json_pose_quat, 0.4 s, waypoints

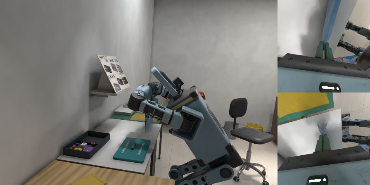R 400 -232 892, 0 1 -100, -100 -3 0, 2. L 395 -53 890, 1 1 -100, -100 -4 -1, 7. Base. Camera 76 1581 1352, 23 -96 -16, -97 -25 6
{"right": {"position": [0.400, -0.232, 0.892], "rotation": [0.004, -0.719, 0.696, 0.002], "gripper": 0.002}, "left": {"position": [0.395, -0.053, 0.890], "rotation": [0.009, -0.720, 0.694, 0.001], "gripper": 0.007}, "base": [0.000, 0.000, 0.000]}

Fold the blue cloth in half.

{"right": {"position": [0.383, -0.233, 0.919], "rotation": [0.002, -0.719, 0.695, 0.004], "gripper": 0.000}, "left": {"position": [0.377, -0.053, 0.916], "rotation": [0.007, -0.720, 0.693, 0.002], "gripper": 0.004}}
